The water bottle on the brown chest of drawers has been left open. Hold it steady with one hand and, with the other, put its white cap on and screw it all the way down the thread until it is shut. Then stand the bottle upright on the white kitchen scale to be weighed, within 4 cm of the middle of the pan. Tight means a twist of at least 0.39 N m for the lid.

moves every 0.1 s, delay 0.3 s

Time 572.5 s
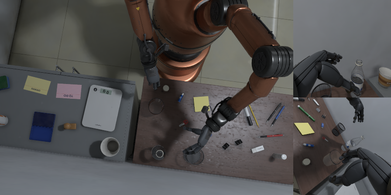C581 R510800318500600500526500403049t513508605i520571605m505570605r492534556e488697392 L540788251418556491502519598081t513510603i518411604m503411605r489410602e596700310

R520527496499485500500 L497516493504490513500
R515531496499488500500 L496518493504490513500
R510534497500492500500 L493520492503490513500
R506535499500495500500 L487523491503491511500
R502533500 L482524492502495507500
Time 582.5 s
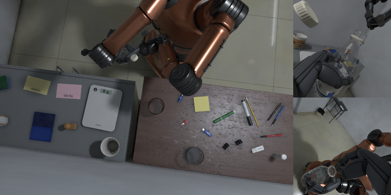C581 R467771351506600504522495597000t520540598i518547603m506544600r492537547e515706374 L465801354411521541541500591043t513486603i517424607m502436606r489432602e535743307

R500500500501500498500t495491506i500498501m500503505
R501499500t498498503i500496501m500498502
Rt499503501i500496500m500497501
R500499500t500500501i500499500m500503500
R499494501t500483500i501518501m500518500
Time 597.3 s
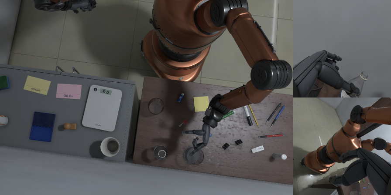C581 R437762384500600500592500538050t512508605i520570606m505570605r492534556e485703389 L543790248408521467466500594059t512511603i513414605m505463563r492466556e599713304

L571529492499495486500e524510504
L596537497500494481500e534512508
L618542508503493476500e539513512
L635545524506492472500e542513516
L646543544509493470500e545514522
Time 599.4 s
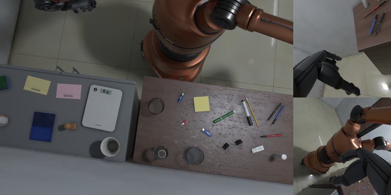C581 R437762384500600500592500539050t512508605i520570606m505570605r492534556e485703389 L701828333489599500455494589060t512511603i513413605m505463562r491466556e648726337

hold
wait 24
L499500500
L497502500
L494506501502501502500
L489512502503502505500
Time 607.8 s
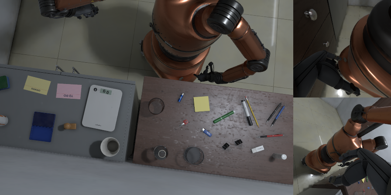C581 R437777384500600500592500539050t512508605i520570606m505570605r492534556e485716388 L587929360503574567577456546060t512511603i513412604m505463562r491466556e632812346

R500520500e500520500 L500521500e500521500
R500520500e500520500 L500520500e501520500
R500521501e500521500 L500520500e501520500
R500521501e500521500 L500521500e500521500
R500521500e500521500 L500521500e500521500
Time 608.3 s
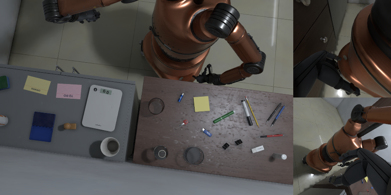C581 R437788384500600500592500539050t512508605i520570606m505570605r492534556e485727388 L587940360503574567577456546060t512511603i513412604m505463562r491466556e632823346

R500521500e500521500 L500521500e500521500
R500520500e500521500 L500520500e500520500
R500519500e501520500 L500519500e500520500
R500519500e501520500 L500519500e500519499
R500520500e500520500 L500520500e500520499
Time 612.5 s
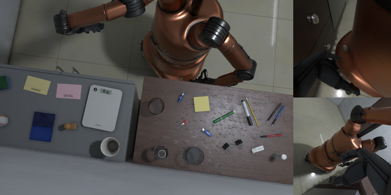C581 R437817384500600500592500539050t512508605i520570606m505570605r492534556e485758389 L587969360503574567577456546060t512511603i513412604m505463562r491466556e633853344

hold
hold
hold
hold
hold
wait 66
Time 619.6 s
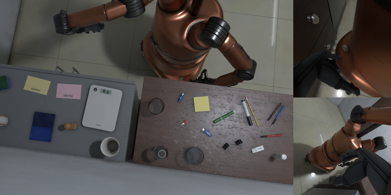C581 R437817384500600500592500539050t512508605i520570606m505570605r492534556e485758389 L587969360503574567577456546060t512511603i513412604m505463562r491466556e633853344

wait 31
L495501499t501488502i500507501
L490503499499501501500t501483502i500512501
L488503499499501502500t500484501i500512500
L487503498499501502500t500489500
L487504498499501502500t500490499i500508499
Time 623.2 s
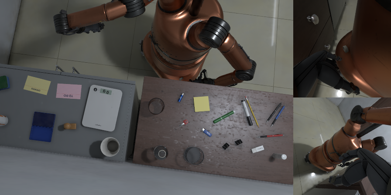C581 R437817384500600500592500538050t512508605i520570606m505570605r492534556e485758389 L585970360503574567577456546053t513506604i513417606m505463562r491466556e632853344

L487504498499501503500t500493500i500505500
L487504498i500506500
L487504498500500502500t500501500i500501500
L487504498500501502500t500491499i500511499m500500499r500500499
L487504498499501502500t500499500i500503500m499500500r500501500
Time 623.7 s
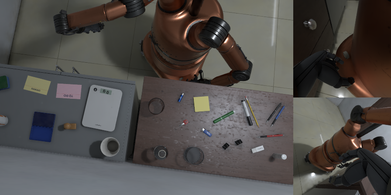C581 R436817384500600500592500539050t512508605i520570606m505570605r492534556e485758389 L579972359501576565580460545028t513488604i513431605m505463562r491466556e629857344

L486503499499501502500t501487498i501514498m500500499r500500499
L487503498499501502500t500503500i500497500m500500501r500500501
L489504498499500502500
L490503499499500502500t499507501i499493501m500500501
L494501499
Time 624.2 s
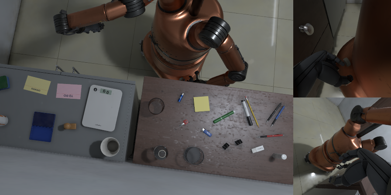C581 R436817384500600500592500539050t512508605i520570606m505570605r492534556e485758389 L571974358499576565582463544016t513481604i513441604m505463562r491466555e625861345

hold
L500500500
Lr500500499
hold
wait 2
Le498499493
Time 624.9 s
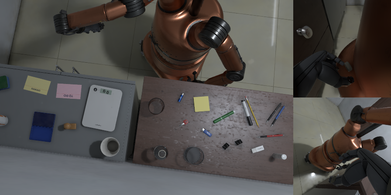C581 R436817384500600500592500538050t512508605i520570606m505570605r492534556e485758389 L568975357498577564583466544025t513487605i512434605m505463563r491466555e622863345

Le495497487
Le494497486
Le494497487
Le494498489
Le494498490
Le495498491
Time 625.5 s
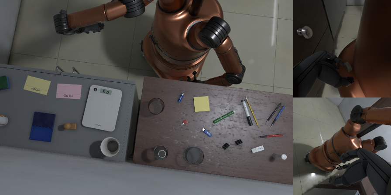C581 R436817384500600500592500539050t512508605i520570606m505570605r492534556e485758389 L568975357498577564583466544025t513487605i512434605m505463563r491466555e621862341

L500500499500500501500e495498492
L498500499e494499493
L497502500501498499500e494501497
L494504500
L491506502500499499500
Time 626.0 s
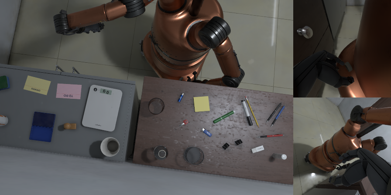C581 R437817384500600500592500538050t512508605i520570606m505570605r492534556e485758389 L568975357497577564583466544025t513487605i512434605m505463563r491466555e618861336

L491506502
L492506502
L495506502
L497506502
L498505501
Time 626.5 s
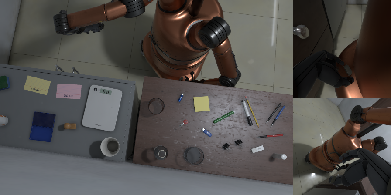C581 R436817384500600500592500538050t512508605i520570606m505570605r492534556e485758389 L564978358497576564582465545025t513487605i512434605m505463563r491466555e614863335

L500504500
L500502500
hold
hold
hold
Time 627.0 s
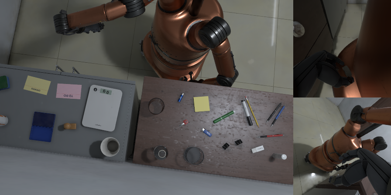C581 R436817384500600500592500539050t512508605i520570606m505570605r492534556e485758389 L563981358497576564582464545025t513487605i512434605m505463563r491466555e611865337

L500500501500499500500
hold
L500500500
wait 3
Lt500495500i500505500
hold
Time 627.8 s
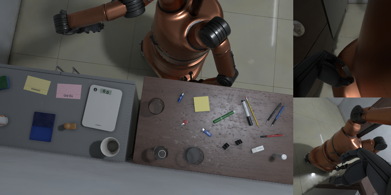C581 R436817384500600500592500539050t512508605i520570606m505570605r492534556e485758389 L563981358497576564581464546025t513487605i512434605m505463563r491466555e611866338

Lt500495500i500505500
Lt500495500i500505500
Lt500496500i500505500
Lt500496500i500505500
Lt500495500i500505500
Lt500496499i500503499m500500499
Lt500495499i500504499m500500497r500500498
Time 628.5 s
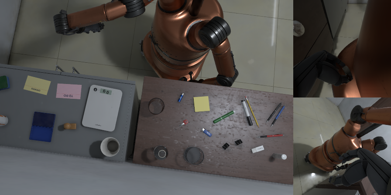C581 R436817384500600500592500539050t512508605i520570606m505570605r492534556e485758389 L563981358497576564581464546015t513480605i513441605m505463563r491466555e611866338

Lt500493498i501507498
Li501507499m500500497r500500498
Lm500500497r500500498
Lt500493499r500500498
Lt500495499i500505499
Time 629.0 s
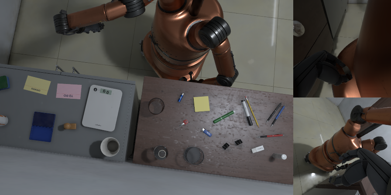C581 R437817384500600500592500539050t512508605i520570606m505570605r492534556e485758389 L563981358497576564581464546013t513479605i513443605m505463560r491466554e611866338

Lt500498500i500502500m500500501r500500501
Lt500501500i500499500
Lt500503500i500497500
Lt500504500i500496500m500500501
hold
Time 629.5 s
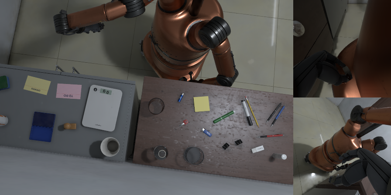C581 R437817384500600500592500539050t512508605i520570606m505570605r492534556e485758389 L563981358497576564581464546014t513479605i512443606m505463558r491466552e611866338

hold
Lm500500502r500500501
Lr500500502
hold
Lm500500502
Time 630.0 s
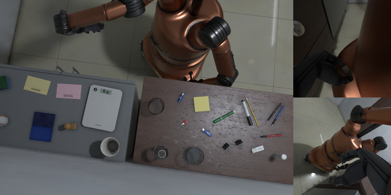C581 R437817384500600500592500539050t512508605i520570606m505570605r492534556e485758389 L563981358497576564581464546019t512483605i513439606m505463559r491466553e611866338

hold
L500500500
L500501500500500501500
L500502500500499502500
L501502500500499502500e499502502
L501501500499499502500e497501497
Le498500498
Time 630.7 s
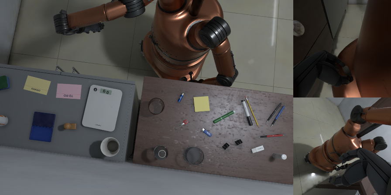C581 R436817384500600500592500538050t512508605i520570606m505570605r492534556e485758389 L563981358496576564582465546020t512484605i513439606m505463562r491466555e611866338

L500500499
hold
hold
Lt500494500i500507500
hold
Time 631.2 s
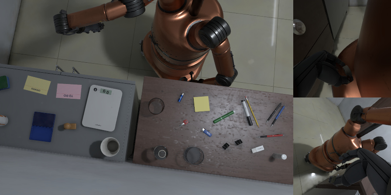C581 R437817384500600500592500539050t512508605i520570606m505570605r492534556e485758389 L563982358494577564582467548020t512484605i513439606m505463562r491466555e610866339

Lt500494500i500507500
Lt500496499i500505499
Lt500492498i501509497m500500498r500500499
Lt501491498m500500497r500500498
Lt501489498i502510498
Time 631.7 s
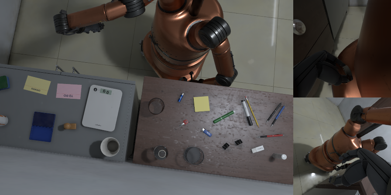C581 R436817384500600500592500539050t512508605i520570606m505570605r492534556e485758389 L563982358494577564582467548016t513481605i512442606m505463562r491466555e610866339

Lm500500497r500500498
Lm500500497r500500498
hold
Lm500500497r500500498
hold
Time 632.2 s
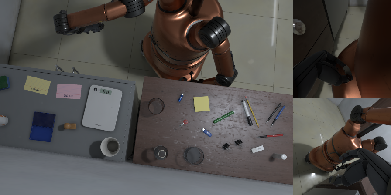C581 R437817384500600500592500539050t512508605i520570606m505570605r492534556e485758389 L563982358494577564582467548015t513481605i513443606m506463559r491466553e610866339

L500499500m500500498r500500498
L501497500
L501496499
L501496498m500499499r500499499
L501497499
L501497500
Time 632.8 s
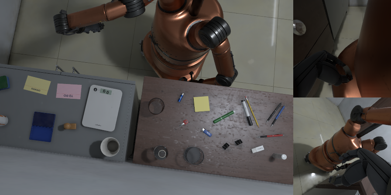C581 R436817384500600500592500539050t512508605i520570606m505570605r492534556e485758389 L563981358494577564582467548015t513481605i513443606m506463555r491466550e611866338

hold
hold
hold
L504496499
L508493498
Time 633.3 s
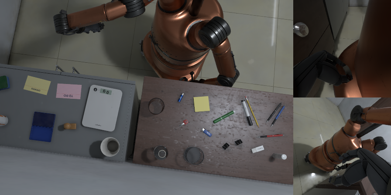C581 R437817384500600500592500538050t512508605i520570606m505570605r492534556e485758389 L563980358494577564582467548015t513481605i513443606m506462554r491465549e612865337

L510492497
L510492498
L511492499
L513493500
L515495501
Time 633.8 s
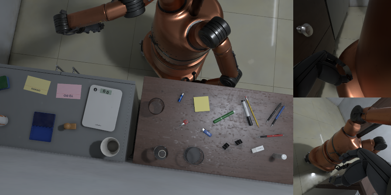C581 R437817384500600500592500539050t512508605i520570606m505570605r492534556e485758389 L567977357494577564582467548015t513481605i513443606m506462554r491465549e615863336

L516496502
L516496502501500500500
L516497503
L515497503
L512498502
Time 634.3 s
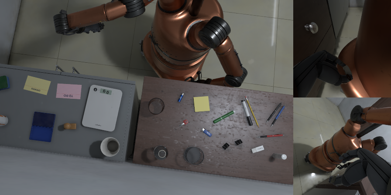C581 R437817384500600500592500539050t512508605i520570606m505570605r492534556e485758389 L574974357494577564582467548015t513481605i513443606m506462554r491465549e621859337

L507499501
hold
hold
hold
R500498500 L500498500
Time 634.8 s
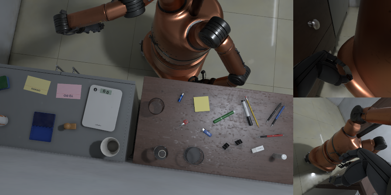C581 R437817384500600500592500538050t512508605i520570606m505570605r492534556e485758389 L580973358494576564582467547015t513481605i513443606m506462554r491465549e625857338

R500495500e501495500 L500495500e501495501
R500490500e501490500 L500490500e500490501
R501485500e501484500 L500485500e500485501
R500481500e500481500 L500481500e500481500
R500476500e500478501 L500476500e502477499
R500474500e500477501 L500474501e503475498
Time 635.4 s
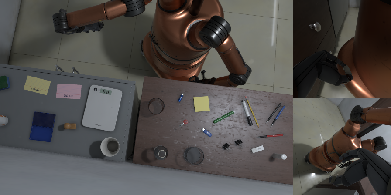C581 R437814384500600500592500538050t512508605i520570606m505570605r492534556e485756389 L580970358494576564582467547015t513481605i513443606m506462554r491465549e625855338

R500475500e501478501 L500476500e502476498
R500478500e500479500 L500478500e501478499
R500480501e500479500 L500479500e500479500
R500479501e500479500 L500479500e500479500
R500480500e500480500 L500480500e499480500
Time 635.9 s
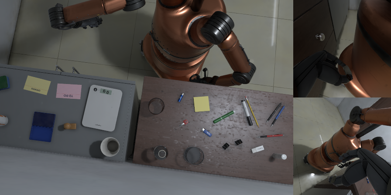C581 R437801384500600500592500539050t512508605i520570606m505570605r492534556e485745389 L580957358494576564582467547015t513481605i513443606m506462554r491465549e626843338

R500479500e500479500 L500479500t502490498r500499499e500479500
R500479500e500479500 L500479500e500479500
R500480500e500480499 L500480500e500480501
R500480500e500480499 L500480500e500480500
R500479500e500479500 L500479500e500479500
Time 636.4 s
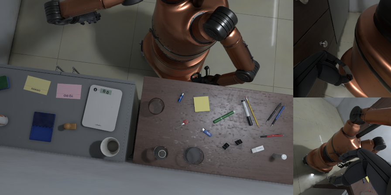C581 R437790384500600500592500539050t512508605i520570606m505570605r492534556e485733389 L580946358494576564582467547015t513481605i513443606m506462554r491464548e626831338

R500478500e500478500 L500478500e500478500
R500477501e500478500 L500477500e500478500
R500478501e501478500 L500478500e501478500
R500480500e500479500 L500480500e500480500
R500479500e500479500 L500480500e500480500
